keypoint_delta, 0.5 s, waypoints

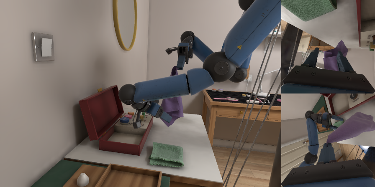R 187 57 873, -29 64 -71, 24 77 59, 2. L 106 273 778, 65 55 51, -62 0 79, 60. Base. Camera 404, 1 21 98, 100 -3 0

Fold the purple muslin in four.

R500500500501503503499496497 B500500500
